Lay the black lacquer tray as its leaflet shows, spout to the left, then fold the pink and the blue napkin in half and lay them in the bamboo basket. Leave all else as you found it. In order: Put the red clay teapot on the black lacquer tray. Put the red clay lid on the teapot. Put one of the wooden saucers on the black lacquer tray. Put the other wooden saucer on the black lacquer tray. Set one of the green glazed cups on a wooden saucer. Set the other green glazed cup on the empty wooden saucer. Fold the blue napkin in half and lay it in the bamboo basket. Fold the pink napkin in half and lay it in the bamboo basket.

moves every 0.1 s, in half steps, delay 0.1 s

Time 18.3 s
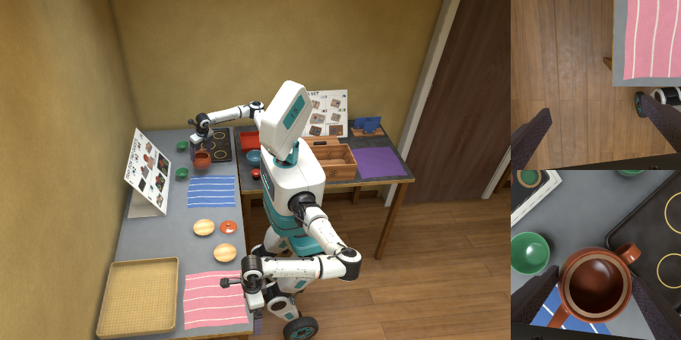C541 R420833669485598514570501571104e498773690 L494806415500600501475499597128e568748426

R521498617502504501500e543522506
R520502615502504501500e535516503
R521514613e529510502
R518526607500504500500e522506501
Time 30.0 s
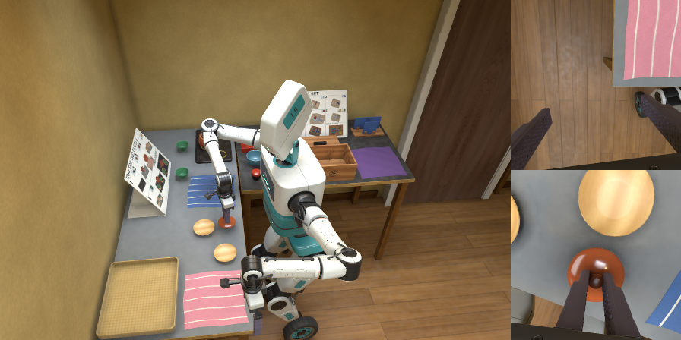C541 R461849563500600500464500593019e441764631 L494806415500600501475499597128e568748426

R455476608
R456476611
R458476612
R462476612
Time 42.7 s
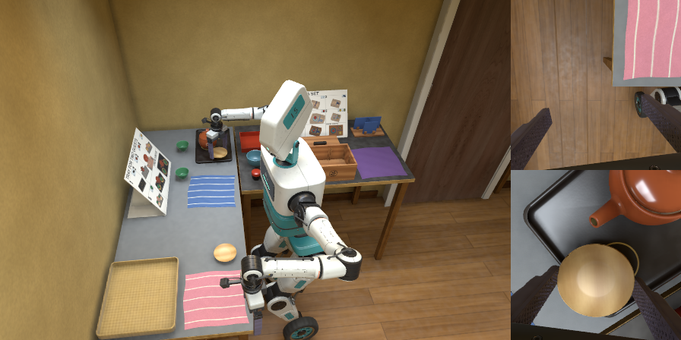C541 R442849694500600499562500578102e517779691 L494806415500600501475499597128e568748426

R506528531
R501526510502500501512e503506499
R500516500
hold
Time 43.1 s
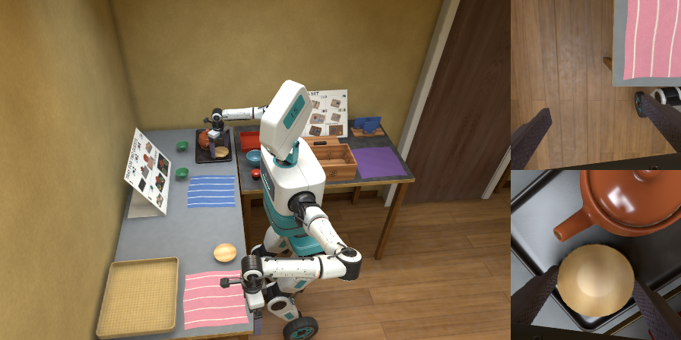C541 R443854699500600500562500578102e517780691 L494806415500600501475499597128e568748426

hold
hold
hold
R501470494500498500500
R501442478502492501508
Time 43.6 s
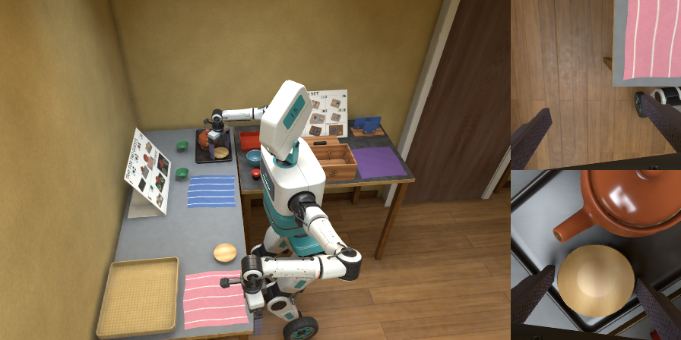C541 R443855699500600500562500578114e517780691 L494806415500600501475499597128e568748426

R494444441503480504500
R484460406503468506500e500502500
R480472388505462507500e487506499
R480480381504458509500
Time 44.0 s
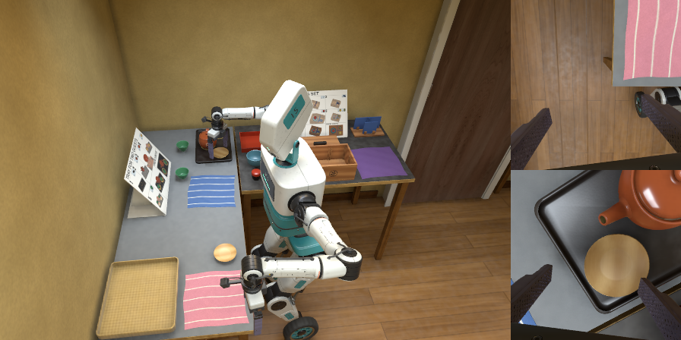C541 R441844687497600502550500586122e518780691 L494806415500600501475499597128e568748426

R481486379503458511500
R482488377501458510500
R480486376500458509500
R480486376499458511500
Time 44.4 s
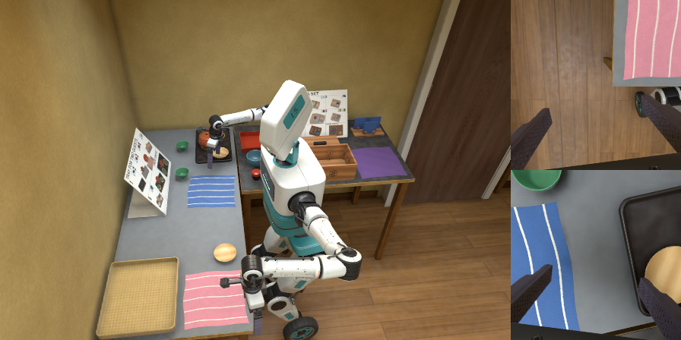C541 R437840661488599504522499598122e513778691 L494806415500600500475499597128e568748426

R479486378499458511500
R479486378497458510500
R479488378496458511500
R481490379496460511500
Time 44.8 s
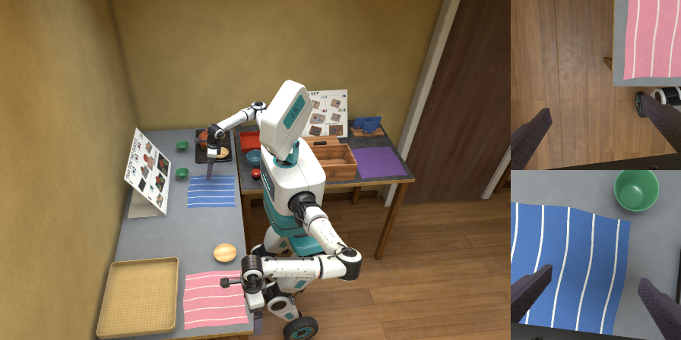C541 R432837631479598498486499599122e494772688 L494806415500600500475499597128e568748426

R484492378495460509500
R486496378495460509500e416470457
R491498378494462510500e421466453
R497500379492464509500
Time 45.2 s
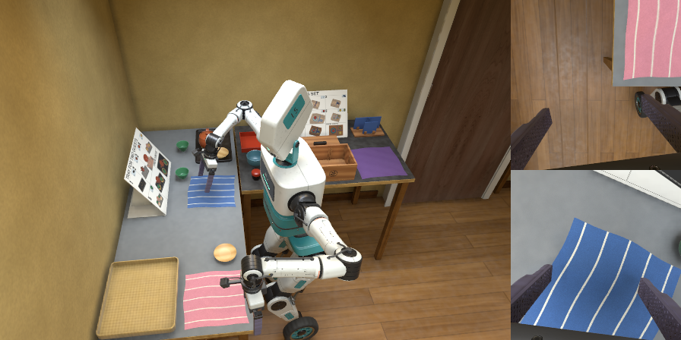C541 R429836608475596490461499592122e479767682 L494806415500600500475500597128e568748426

R506504379493464508500
R515506380493464508500
R525510381492464507500
R533512383490466506500e441496433
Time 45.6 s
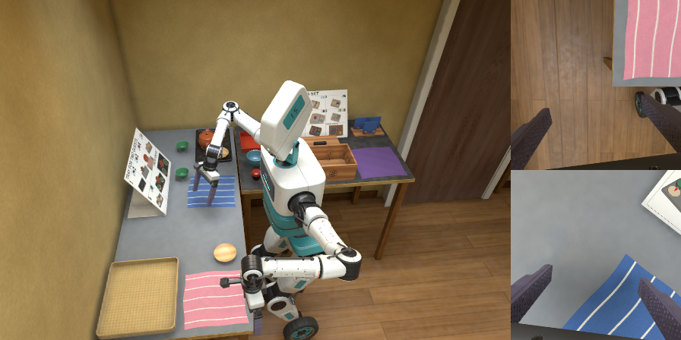C541 R430836582473594479437499578122e462762669 L494806415500600500475499597128e568748426

R540514387490466506500e446494428
R548514390492466507500
R554514392492466507500
R556514392491466504500
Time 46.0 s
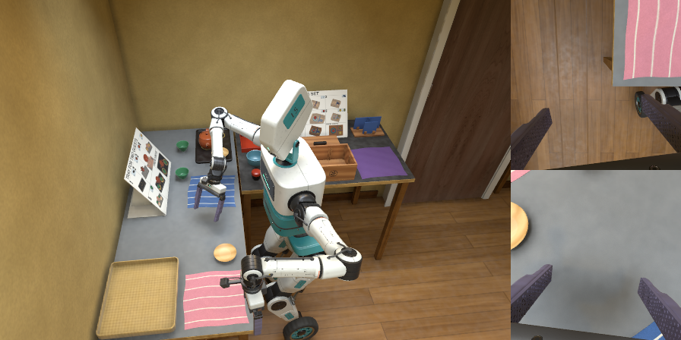C541 R438839557476591467419500559122e450762652 L494806415500600500475500597128e568748426

R558514393489466503500e467514412
R560514394489466503500e472514411
R558512397489466503500e478520417
R555512402489468503500e485518416
